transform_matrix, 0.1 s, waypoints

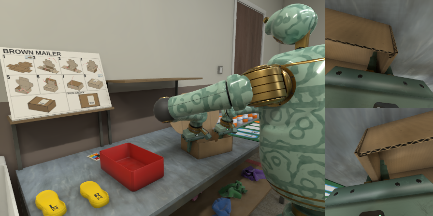R 492 -104 24, 27 -5 -96, 13 99 -1, 9. L 513 114 28, 29 -5 -96, 13 99 -1, 13. Base. Camera -213 759 422, 83 -54 -17, -55 -84 -2
right matrix: -0.953 0.131 0.272 0.492 0.122 0.991 -0.049 -0.104 -0.276 -0.014 -0.961 0.024; gripper: 0.009
left matrix: -0.947 0.135 0.291 0.513 0.127 0.991 -0.046 0.114 -0.294 -0.007 -0.956 0.028; gripper: 0.013
base: 0.000 0.000 0.000

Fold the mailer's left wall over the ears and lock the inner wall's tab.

right matrix: -0.953 0.125 0.275 0.494 0.108 0.991 -0.077 -0.105 -0.282 -0.044 -0.958 0.021; gripper: 0.000
left matrix: -0.948 0.137 0.287 0.513 0.125 0.990 -0.061 0.114 -0.293 -0.022 -0.956 0.025; gripper: 0.012
base: 0.000 0.000 0.001
